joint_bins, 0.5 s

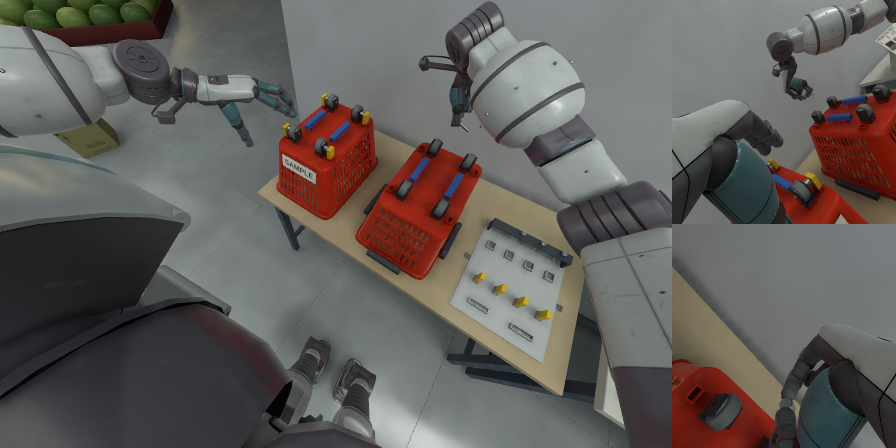R joints 79 13 -63 75 29 -102 44, 817 -20 359, -19 -32 -93, 98 -10 -16, 2, tips 24 41 133, 27 72 135, 9 56 79. L joints 84 105 -89 123 140 -25 -63, 481 430 417, 31 -29 -91, -68 60 -42, 119, tips 21 14 152, 30 -130 154, 6 -130 154. Torso joints 553. Base. Camera 108 31 809, 43 23 -87, 47 -88 0

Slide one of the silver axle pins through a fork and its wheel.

150 69 74 49 134 127 120 0 128 128 128 128 128 128 128 128 128 127 128 129 129 127 129 130 255 128 128 128 128 128 128 128 128 128 128 128 128 128
